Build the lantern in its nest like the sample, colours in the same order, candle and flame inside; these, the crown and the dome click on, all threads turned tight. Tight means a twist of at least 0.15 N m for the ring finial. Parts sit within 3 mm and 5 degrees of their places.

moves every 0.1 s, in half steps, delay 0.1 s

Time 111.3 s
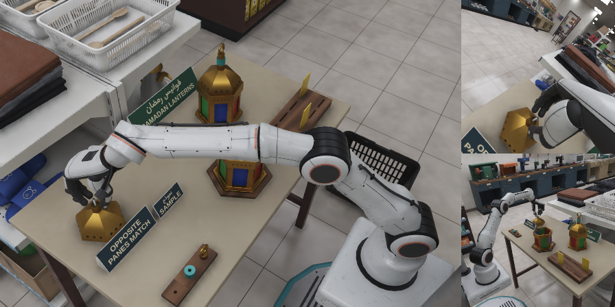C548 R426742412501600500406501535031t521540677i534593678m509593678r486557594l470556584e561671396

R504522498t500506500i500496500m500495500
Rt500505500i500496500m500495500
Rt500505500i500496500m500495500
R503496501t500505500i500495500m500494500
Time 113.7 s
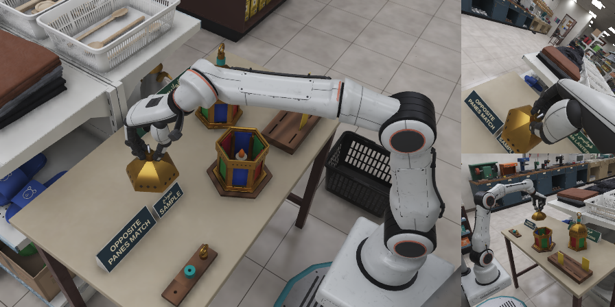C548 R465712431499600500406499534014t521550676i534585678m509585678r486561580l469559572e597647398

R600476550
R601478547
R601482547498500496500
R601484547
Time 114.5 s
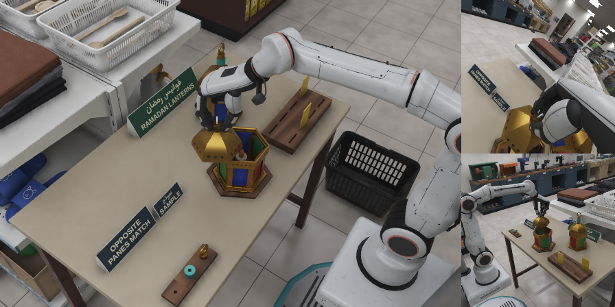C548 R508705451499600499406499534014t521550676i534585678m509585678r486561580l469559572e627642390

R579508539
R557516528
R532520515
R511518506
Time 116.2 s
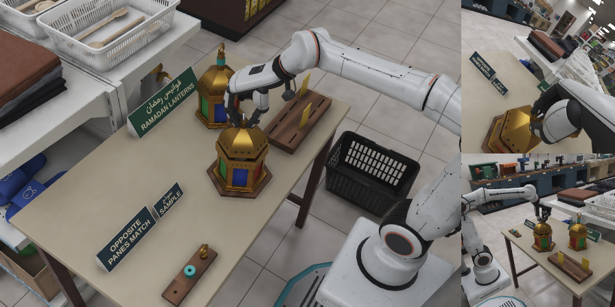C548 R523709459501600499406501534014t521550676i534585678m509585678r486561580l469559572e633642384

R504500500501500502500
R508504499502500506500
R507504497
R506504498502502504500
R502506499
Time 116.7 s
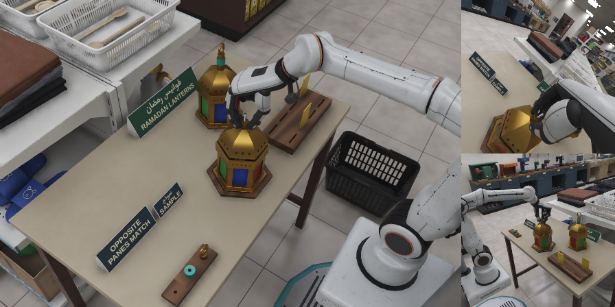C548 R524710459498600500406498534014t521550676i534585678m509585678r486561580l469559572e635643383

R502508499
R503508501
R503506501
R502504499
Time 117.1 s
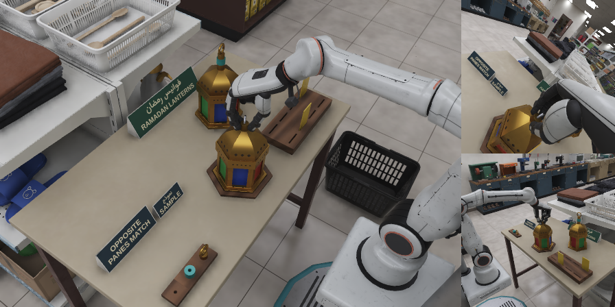C548 R524712459497600501406497535014t521550676i534585678m509585678r486561580l469559572e635643382

hold
R502498499
hold
R501498502
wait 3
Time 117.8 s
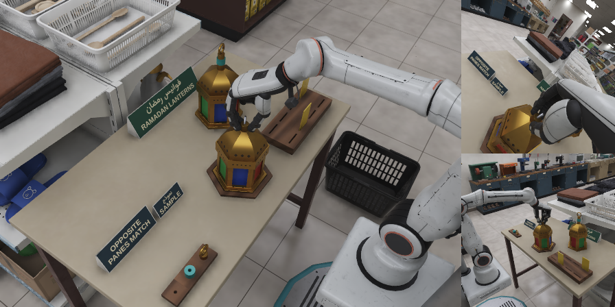C548 R524712459497600501406497535014t521550676i534585678m509585678r486561580l469559572e635643382

R502504499
R502508499
R503512501
R503516501
R503520501t501517495i498491497
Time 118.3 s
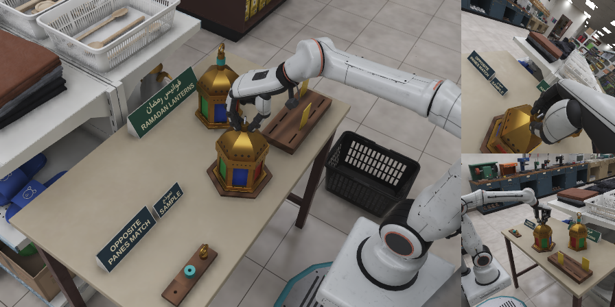C548 R524713459497600501406497535013t521550676i534585678m509585678r486561580l469559572e636643382

R500526500
R500530500t502518494i498492497
R502534499
R503536501
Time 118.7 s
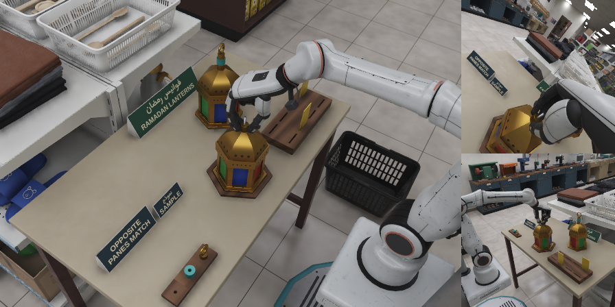C548 R524713459496600502406496535013t521549676i534584677m509584677r486561580l469559572e636643382

R503540501
hold
hold
R504514500t501510497i499497499m500496499
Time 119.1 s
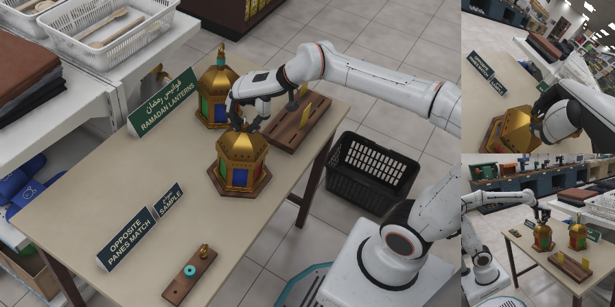C548 R524714459495600502406495535014t521549676i534584677m509583676r486561580l469559572e636643382

R504492500t500499500i500499500m500499500
R503488501i500500499m500500499
Rt500498500i500501499m500501499
R503494501t500498500i500501500m500501499
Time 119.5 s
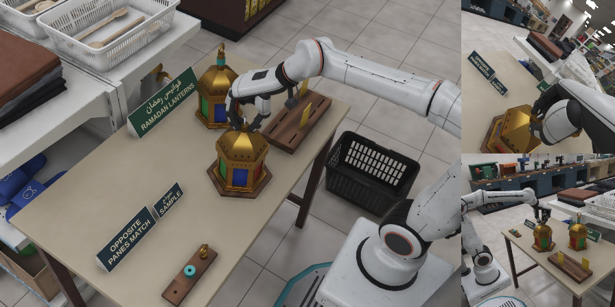C548 R524712459497600501406497535018t521547677i534587677m509585676r486561580l469559572e635643382

Rt500497500i500502500m500502500
Rt500496500i500503500m500504500
Rm500503500
R502490499t500497500m500501500r500499501l500499501
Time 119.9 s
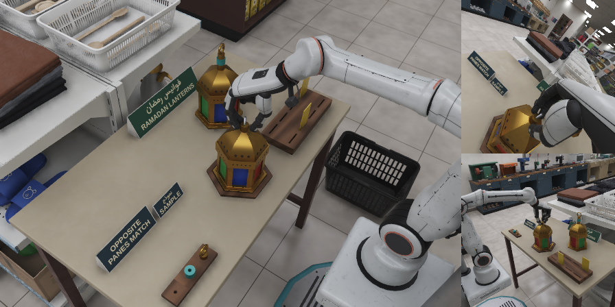C548 R524712459497600501406497535024t521544676i534589677m509589676r486561580l469559572e635643382

R502472499i500501501m500501501r500499502l501498505
R499452498m500502502r500497509l500498504
R498438494t500499500r500499507l501498508
R494442479500502500500t500496500i500504500m500505501r500499504l500499505
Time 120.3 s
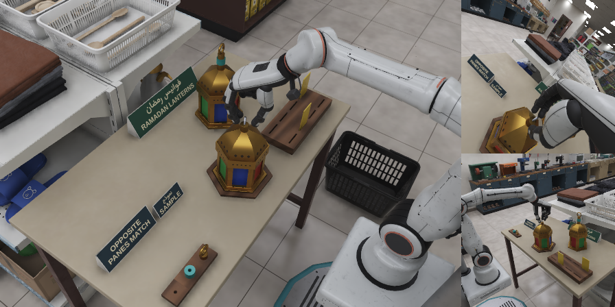C548 R524705459497600501406497535028t521542676i534591678m509591677r486558586l469557576e636643382

R484458457500504500500r500500503l500500504
R475482434499504498500r500500503l501500502
R468504416499504498500r500500503l501500502
R463522409500506500500r500500503l501500502
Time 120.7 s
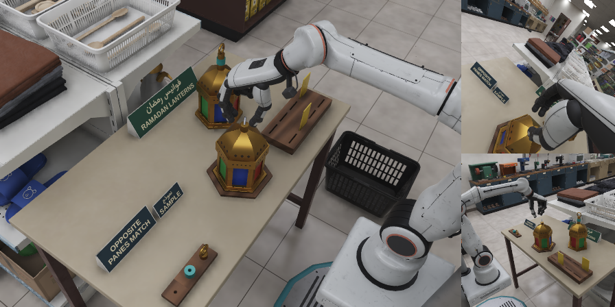C548 R520698448498600501407498538036t521538676i534595678m509595678r486558590l469556582e639643382

R464530407498506501500l500500502
R465536410498506501500r500499502
R466542412498506501500
R466544412498504501500l501499501
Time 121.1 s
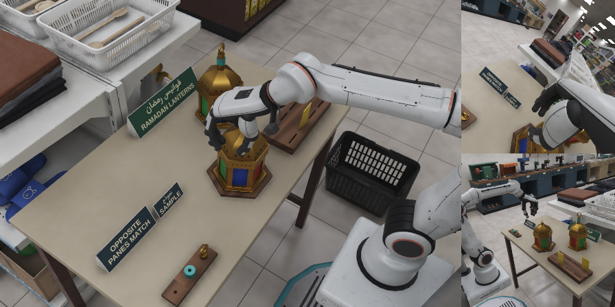C548 R512705428499600501409499542036t521538676i534595678m509595678r486557593l469556584e643644384

R467546414498504501500
R467548414498506501500
R468550416498506501500
R468552418496506502500
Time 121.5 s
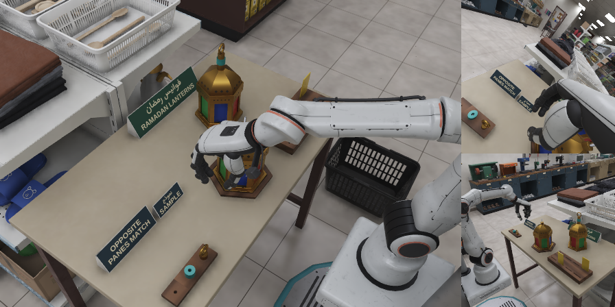C548 R505715409499600501411499546036t521538676i534595678m509595678r486557594l470555585e641643388

R469554420496506502500
R469556420497506499500
R469556420497506499500
R470560422498506501500
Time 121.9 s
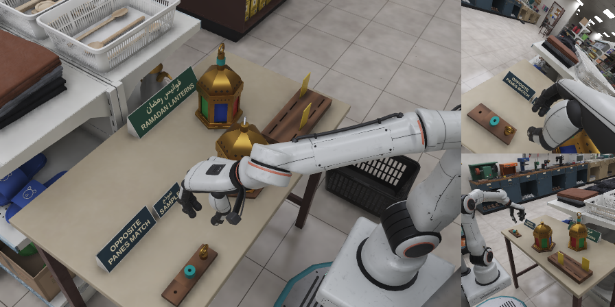C548 R498727391500600501414500551036t521538676i534595678m509595678r486557594l470555585e632642390

R472562425498504501500
R475558434498504501500
R481552447498504501500
R489540468
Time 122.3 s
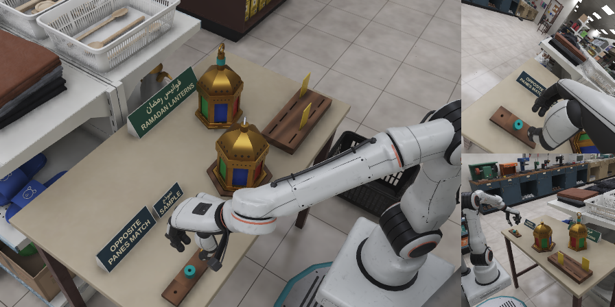C548 R491742374500600501416500554036t521538676i534595678m509595678r486557594l470555585e616643387

R497526486496502502500
R501512497
R503504501
hold
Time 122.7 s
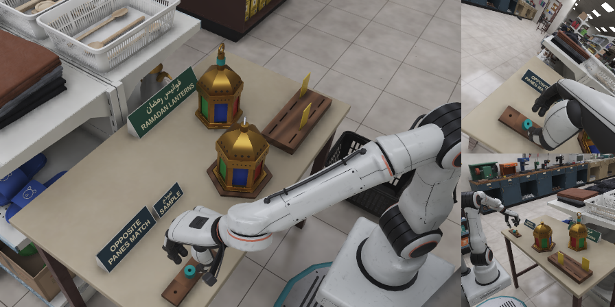C548 R491746372500600500417500555036t521538676i534595678m509595678r486557594l470555585e614643386

hold
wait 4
R502498504
hold
hold
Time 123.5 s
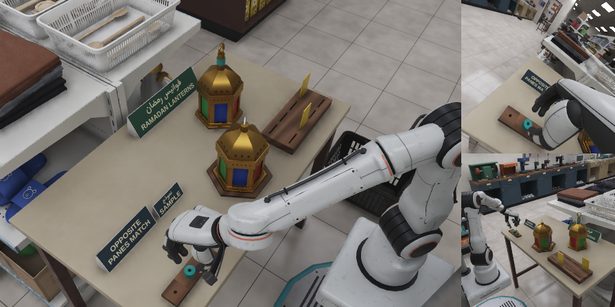C548 R491746373500600500417500555036t521538676i534595678m509595678r486557594l470555585e614643386

hold
R501518502
R501538502
R501554502502500499500
R502554504t500502500i500498500m500497500
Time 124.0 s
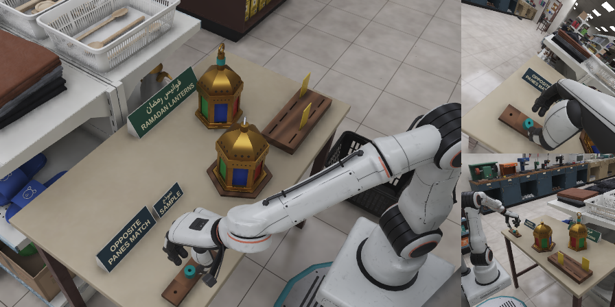C548 R491750373500600500417500555036t521538676i534595678m509595678r486557594l470555585e612643386

R502540504t500505500i500496500m500495500
R501524502m500495500
Rt500504500i500496500m500495500
Rt500504500i500496500m500495500
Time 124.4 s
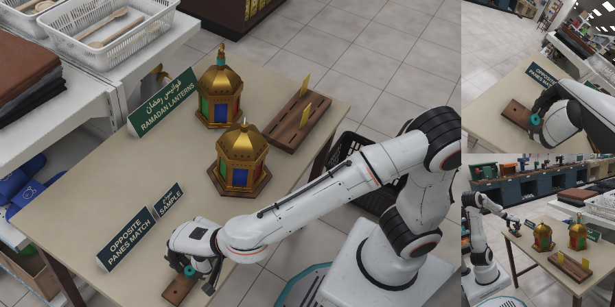C548 R491759373500600500417500555028t521542676i534592678m509591678r486557594l470555585e608644384

R503498501i500496500m500495500
Rt500499500i500496500m500499499
Ri499496500m500500499
Rt500504499i499500500m500498499l500500499
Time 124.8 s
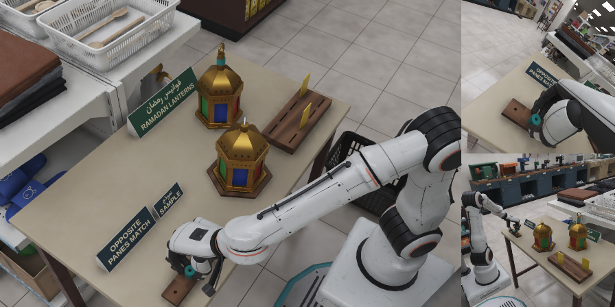C548 R491759373500600501417500555023t521543677i534587678m509587678r486557594l470555585e608644384

Rt501509498i499500499m500495499r500501497l500501497
Ri499498499r500500496l501500496
R501494502t500507499r500500496l501501496
R501478502r500500496l501501496
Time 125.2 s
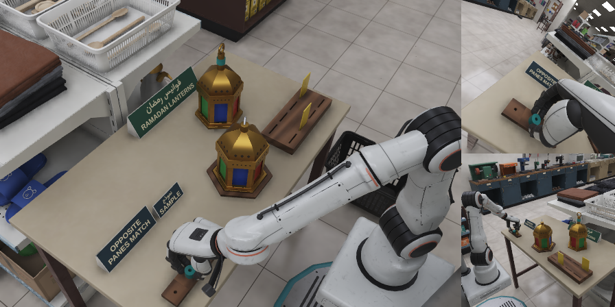C548 R491759373500600501417500555021t522545676i533588678m509586678r486557591l470556582e608644384

R502456504i500497499r500500496l501501496
R505430513t500507498r500501496l500501497
R511412528m500495498r499501496l500501497
R520408548t500508498r499501496l500501497
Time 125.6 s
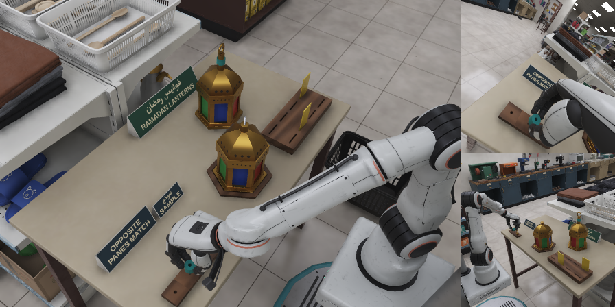C548 R491751374500600500417500555021t521544677i534587678m509586678r487557586l470557577e612643386

R527416565t500509498i499496499r499501496l500501497
R531426576m499494498l500501497
R534430583r500502498l500501498
R536436587
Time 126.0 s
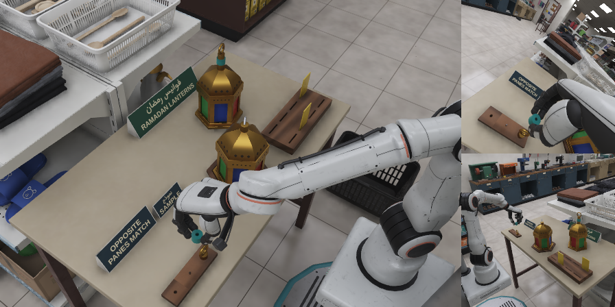C548 R496731389500600500416500555020t521545677i533587678m509586678r486558581l469559573e629642390

R536440589r500502499
R535444590
R535444591
R538448593
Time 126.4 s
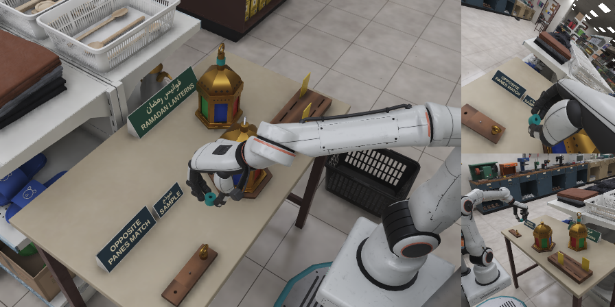C548 R503719406500600499416500555020t521545677i533587678m508586678r486560580l469559572e637643390

R539448594
R537452595
R537454595
R539456596
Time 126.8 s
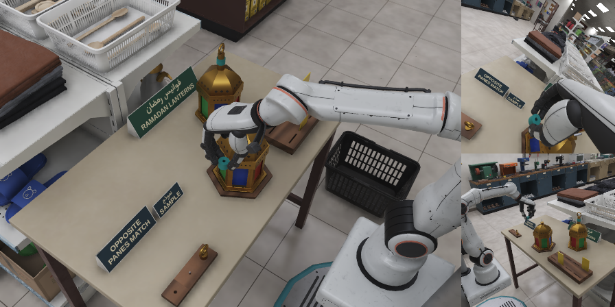C548 R511708426499600499416500555020t521545677i533587678m508586678r486560580l469559572e642643386

R539458596
R539462596
R535466591
R528476575
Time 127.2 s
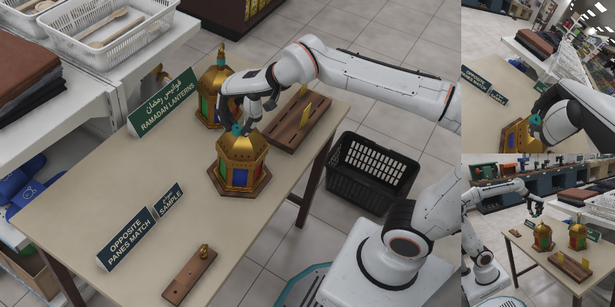C548 R519699447499600499416500555020t521545677i533587678m508586678r486560580l469559572e640643383

R522488554
R513502527
R506510508
R500510500
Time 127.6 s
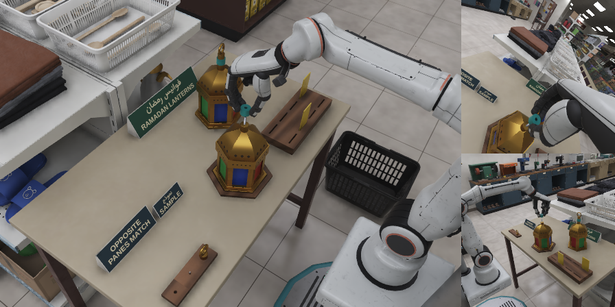C548 R523696459499600499416500555020t521545677i533587678m508586678r486560580l469559572e636643383

hold
Rt499509497i500497499r499501499
hold
hold
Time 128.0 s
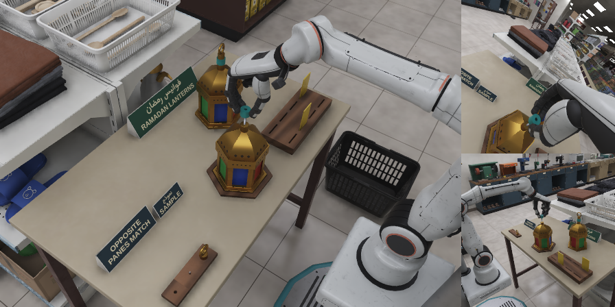C548 R523698459500600500416500555020t521545676i534587678m508586678r486561580l469559572e636643383

hold
hold
R502500499
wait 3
R502502499
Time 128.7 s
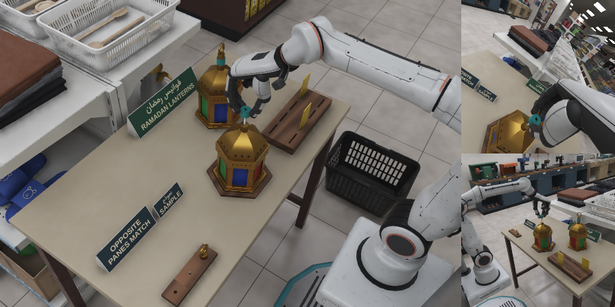C548 R523698459500600500416500555020t520545676i534587677m508586678r485561579l469559572e637643383

R504504498503500501500
R504506498504502500500
R504506498504502500500m500494497
R502508499
